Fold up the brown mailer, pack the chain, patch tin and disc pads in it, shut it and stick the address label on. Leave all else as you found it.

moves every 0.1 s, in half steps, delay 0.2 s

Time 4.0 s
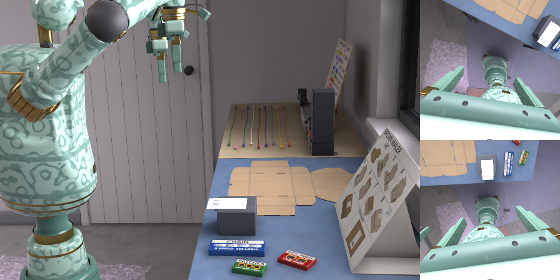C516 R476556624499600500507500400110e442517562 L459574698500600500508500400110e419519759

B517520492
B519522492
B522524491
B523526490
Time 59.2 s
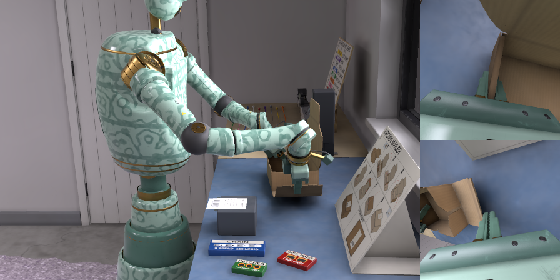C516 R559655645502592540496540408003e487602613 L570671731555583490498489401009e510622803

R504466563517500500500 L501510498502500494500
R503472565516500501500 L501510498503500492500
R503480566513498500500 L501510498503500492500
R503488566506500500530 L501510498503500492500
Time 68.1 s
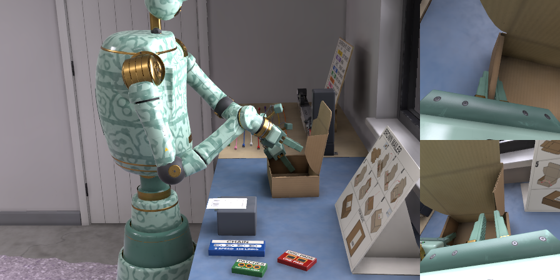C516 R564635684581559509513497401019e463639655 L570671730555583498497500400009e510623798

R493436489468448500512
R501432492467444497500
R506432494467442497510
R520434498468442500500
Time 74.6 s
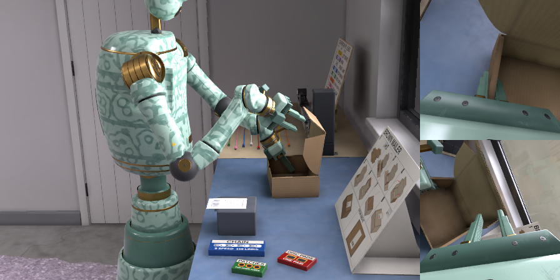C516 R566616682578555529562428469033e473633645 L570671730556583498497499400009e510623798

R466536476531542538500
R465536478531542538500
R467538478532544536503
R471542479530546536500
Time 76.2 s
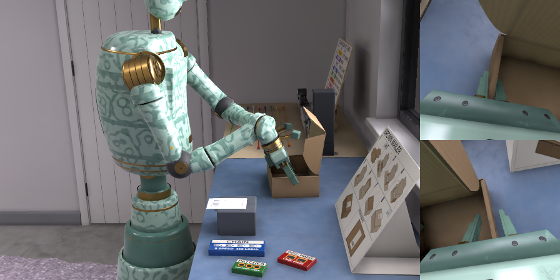C516 R565664674551586497496500400036e469638663 L570671730556583498497500400009e510623798

R515526499499498491464
R506512500
hold
hold
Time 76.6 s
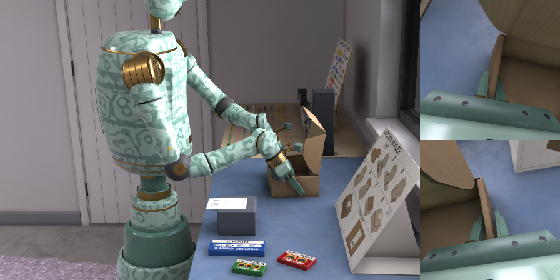C516 R569670674557582497496499400009e468638660 L570671730556583498497500400009e510623798

hold
hold
L501510503501500496523
hold
L497504503
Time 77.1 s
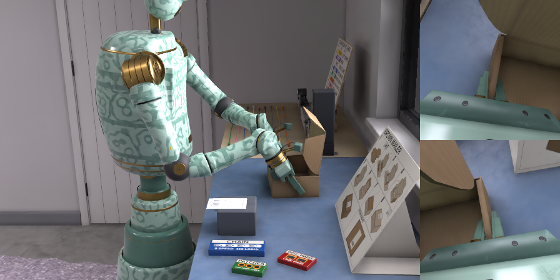C516 R569670674557582497496499400009e468638660 L570671730556583498497500400013e510623798

L488482504500500500500
L477454505501502503500e500498513
L475426504501504504500e506492513
R503510499 L481414506501508504489e508488513
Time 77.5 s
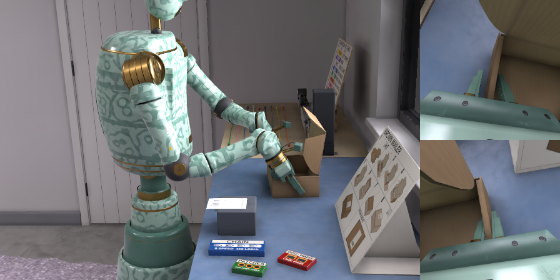C516 R569670674557582498497499400009e468638660 L567666730555583498497500400032e510623799

R502510482 L504410508498520499500e519476525
R501510460 L532412507496534492487
R499510434 L559418508497548484500
R498510421 L576424507495558479500
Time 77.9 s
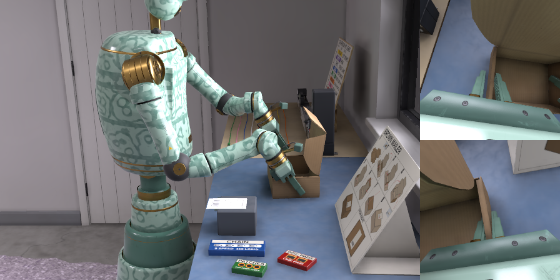C516 R569670671557582498496500400009e468638658 L567647732555583489482499402007e514618805

R496510433 L589444501494560481500
R499510455 L597466495493556485500
R500510475 L584484491493546489500
L561496489494534494503
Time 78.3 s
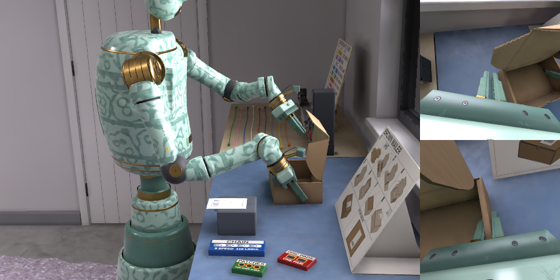C516 R569670658557582498496500400009e467637651 L586635732555574461443500418006e519607815

L532500475495528496503
L510498459499528497500
L500500449500530500497
L496500450498528499500
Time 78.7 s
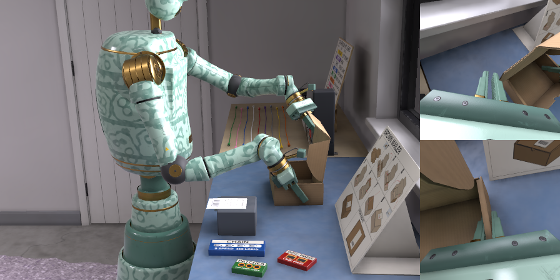C516 R569670657557582498496500400009e467637650 L594635727547571447425501434009e523604813

L481500468498518499500
L462502483498506499500
L439506492494498498500
L424506493491492495500
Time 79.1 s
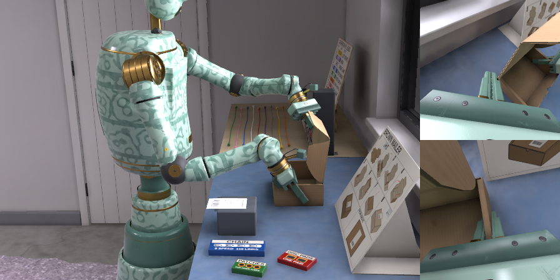C516 R568671656557582496494499400009e467637650 L590633721540570441417501445002e524603811

L424508489487480489500
R499510502501498498500 L431508480480468485500
L447504465476458479500
L469496454475454474500
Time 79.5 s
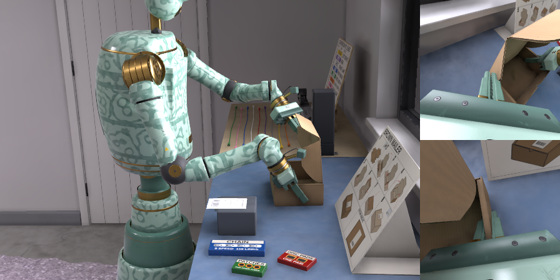C516 R568671657557582498496500400009e467637650 L575635720554560441426502433002e513614816

L495488447479460476500
L516486448482470479500
L530490451487476483500
L539496454491478489500
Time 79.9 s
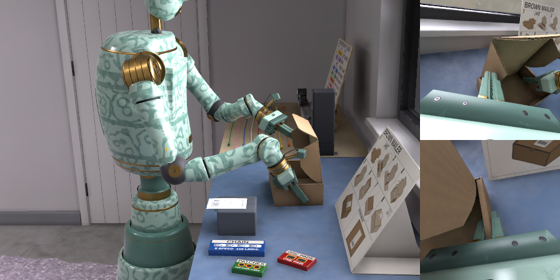C516 R568671657557582499497501400009e467637649 L573634710578541453448501414002e501630800

L548502457494478492500e506500422
L552508465498476495500e511492424
L555514475499478497500
L558518484498482499500
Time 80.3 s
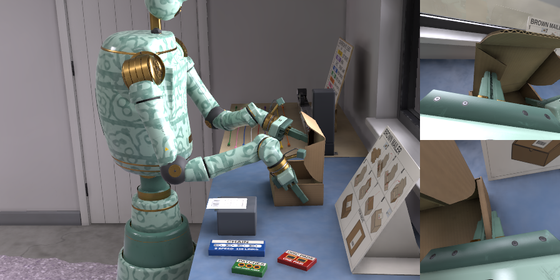C516 R568671657557582497496500400009e467637650 L583634701587534466463501407002e501630783

L560524491500488500500
L554524497
L534518501
hold
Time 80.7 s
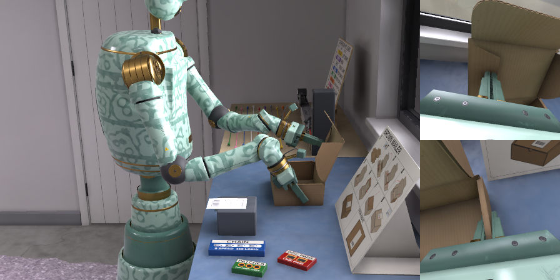C516 R569670657557582497495500400009e467637650 L595639698590534474472501404002e506626774

hold
hold
L484496505501498504500
L458488505502496507500e479516505
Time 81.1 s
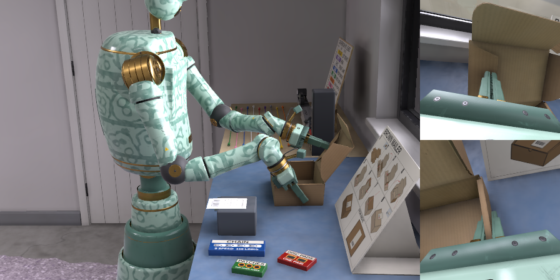C516 R569671657557582497495500400009e467637650 L596639698590534473471501404002e506626773

L428482507502492511500e462526500
R499510502499498497523 L406480510503490516506
L397488515506486525500
R498508499 L397500522507484534500
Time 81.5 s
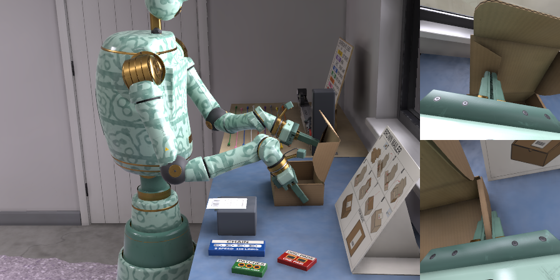C516 R569671657557582497495499400017e467637650 L582636700588542478476500403008e498631773

R496498499500498500500 L410508541510488533500e434520477
R490482499 L428508562512498527500e452520511
R481450500499498502500e496500494 L450502589511512518500e463522551
R470420500500498506500e504498499 L467498607511524510505e474522586
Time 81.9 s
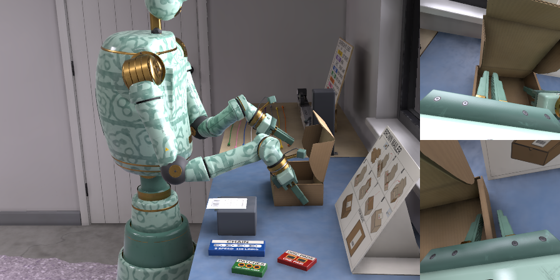C516 R568669656556583497496500400032e466637650 L563637709578562487482502402007e484637769

R466406499499500508500 L477496617513530506500e483514611
R462410489499500508507 L480494620513532505497e487504623
R445430462501498511500 L482494621513532505500e490492632
R429454435501496511514 L482496621513532505500
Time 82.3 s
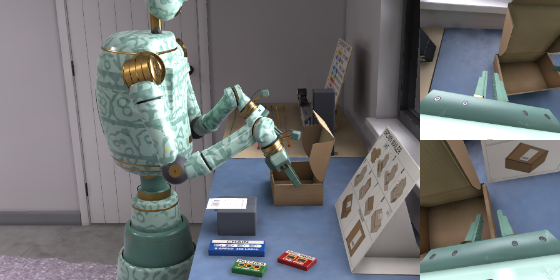C516 R560651655552585498496499400034e468637651 L557636733570567477462508408010e479640792

R419472415499494510500 L482494614511532504500
R414480405499494510509 L482492602509530503500
R410482399501494511500 L485494573508522503500
R410484399501492511509 L491496545506512500500
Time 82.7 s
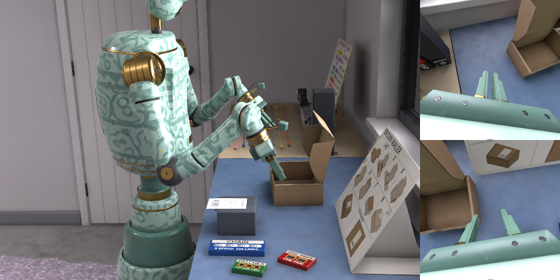C516 R544643639546589499500499400057e461637645 L554635757562571467442514420010e476632821

R411484397499492510500e428470409 L495498521502506501500
R411484397499494510508e420460407
R413482402499494510500e426458426
R421484411499494510500e439464449
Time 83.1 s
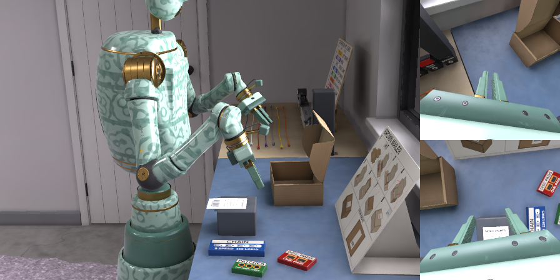C516 R524640617540592501505500400074e445632628 L552635764560572464437515424010e474628830

R441488433499496508500
R462492457e467476474
R482496479499498502500
R494498494499498502503
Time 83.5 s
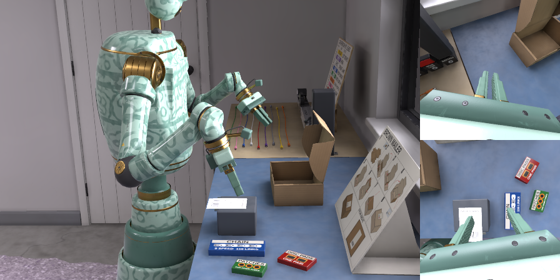C516 R511637602535594502508500400074e435626620 L552635764560572464437515424010e474628830

hold
hold
hold
hold
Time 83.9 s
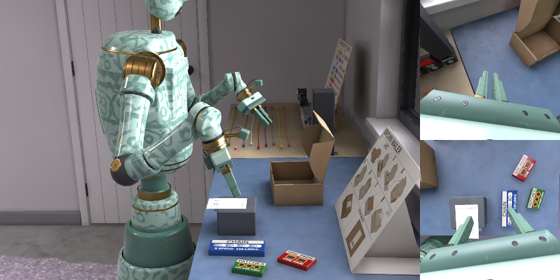C516 R511637601534594502508499400077e434625619 L552635764560572464437515424010e474628830

hold
hold
L497500501
R497498501
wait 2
R500500500
hold
R500500500 B505498495
B512495487
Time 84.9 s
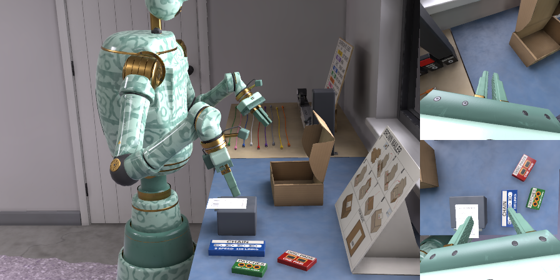C516 R510637601534594502508499400077e434625619 L552635764560572464437515424010e474628830

L503500497502500501500 B518493479
B523491474
L500500500 B525490472
B523490474
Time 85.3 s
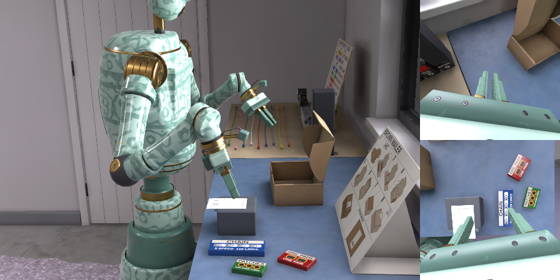C516 R510637595534594501504499400077e435625615 L559635755558572462433515427010e487628824

B519492479
B512495487
hold
hold
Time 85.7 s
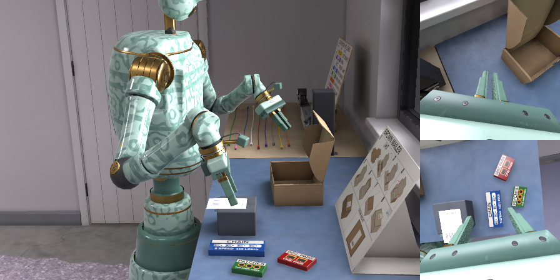C516 R509637585534594499497500400077e435625611 L569635742555572458428515432010e500628816

hold
hold
hold
hold
